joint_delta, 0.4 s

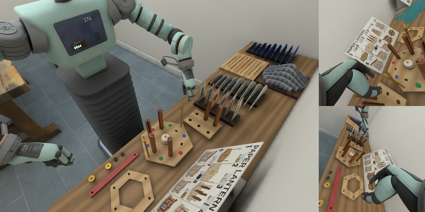R joints 68 92 -72 107 128 -51 -15, 459 -318 291, 0 0 -100, 64 77 0, 16, tips 13 20 104, 13 60 105, 5 36 62. L joints 39 42 -29 108 72 -92 50, 505 165 220, 0 0 -100, -90 44 0, 17, tips 12 -19 105, 13 -61 105, 6 -36 62. Torso joints 329. Base. Camera 785 -234 689, -51 44 -74, 70 71 -7

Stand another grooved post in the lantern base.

Rt500499500i500500500m500500500 L511527537357650587157499t500499500i500500500m500500500
